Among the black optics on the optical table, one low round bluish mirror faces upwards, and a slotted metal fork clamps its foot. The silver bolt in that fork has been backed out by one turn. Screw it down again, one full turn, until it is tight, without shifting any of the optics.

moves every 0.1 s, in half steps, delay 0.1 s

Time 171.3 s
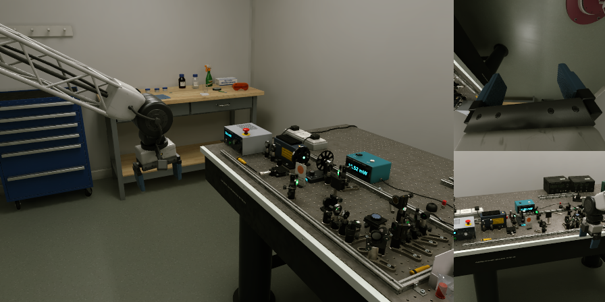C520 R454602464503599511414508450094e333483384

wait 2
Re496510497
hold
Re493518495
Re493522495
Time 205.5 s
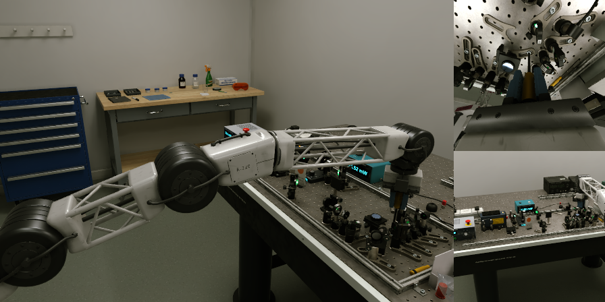C520 R626626473502600500583498444020e476579427

R500566500501570504500
R500566502499570504500
R500564502499568504500
R500566502501568504500
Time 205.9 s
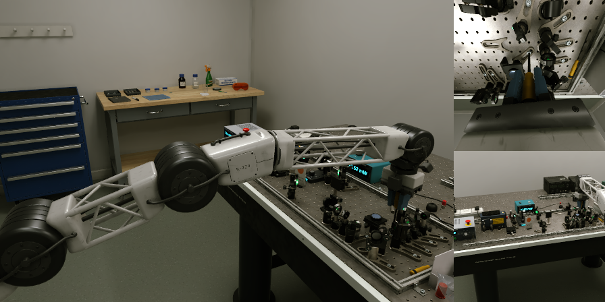C520 R626626473501600500546499411020e476580427

R500566500502568502500
R500566502500570502500
R502566502501570504500
R502566502501570504500
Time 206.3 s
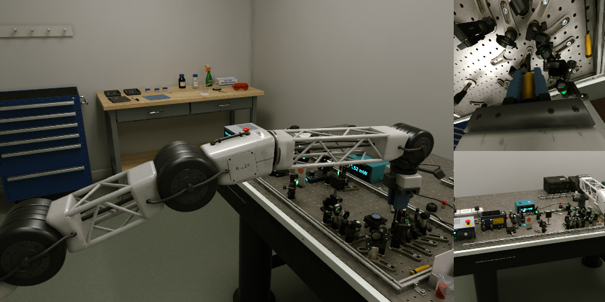C520 R626626473502600500500500400020e476580426

R500564500501572504500
R500566500499574504500
R500566500500574502500
R500566502500572502500
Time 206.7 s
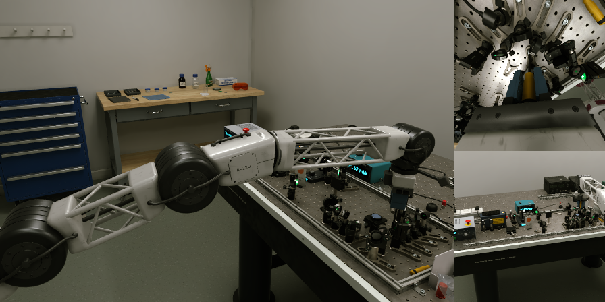C520 R626626473501600500453501412020e476580426

R500564500500572502500
R500566502500572502500
R500566502500574502500
R500566502500564502500
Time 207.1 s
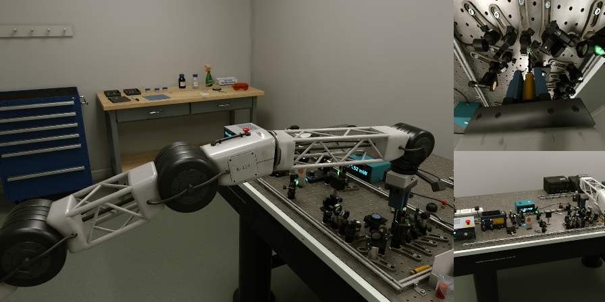C520 R626626472501600500417501445020e476580426

R500566502500538502500
hold
hold
hold
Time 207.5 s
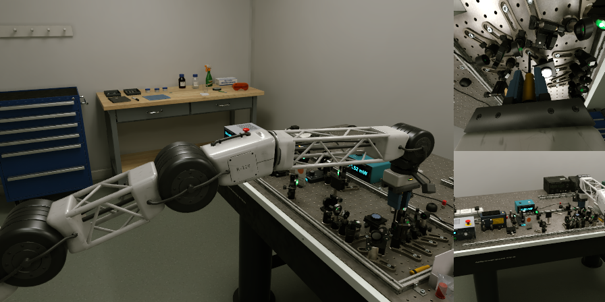C520 R626626472501600500407501464020e476579426

R500502500500500500500
hold
hold
hold
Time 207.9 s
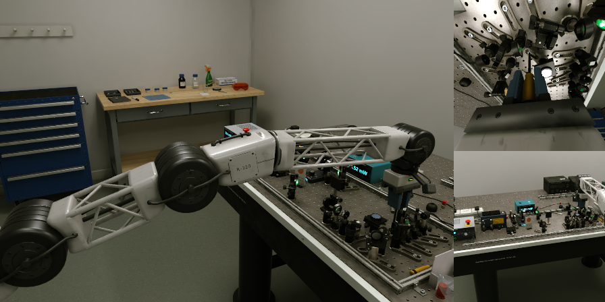C520 R626626472501600500407501463020e476579426

R500500500500500500500
hold
hold
hold
R500500500500500500510
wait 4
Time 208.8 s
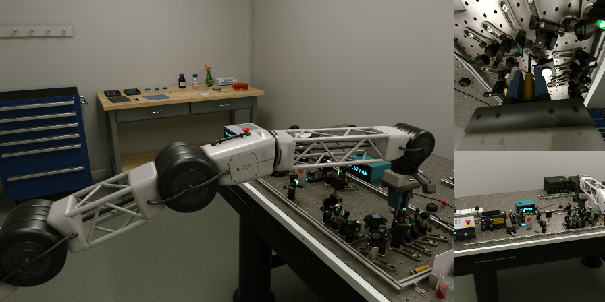C520 R626626472501600500407501463029e476579426

hold
hold
hold
R500522502500502502500
R500538502500504502500
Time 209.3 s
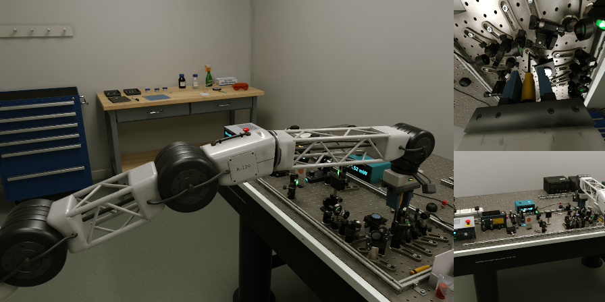C520 R626626472501600500407501463030e476580426

R502528502500504502500
R502510500500498502500
R500496500500474502500
R500484500500448500500
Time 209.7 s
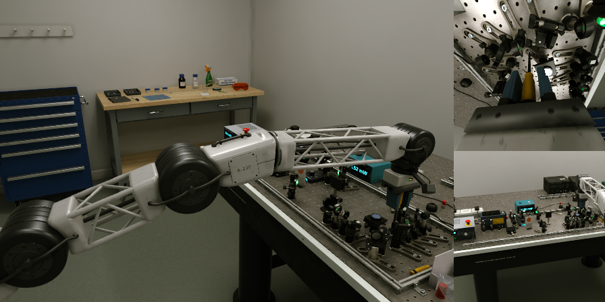C520 R626626473500600500408500462030e477581426

R500476500500424500500
R500474500500410500500
R500480500500402500500
R500480500500402500500
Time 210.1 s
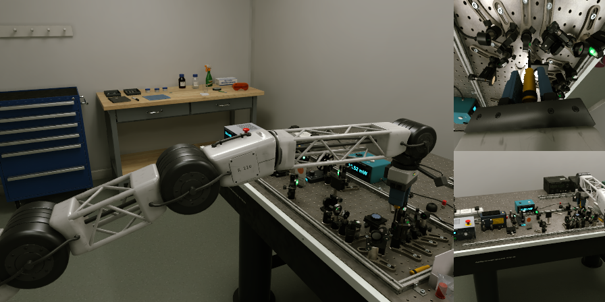C520 R626621473500600500443500418030e477581427

R500482500500402500500
R500482500500402500500
R500482500500406500500
R500486500500420500500
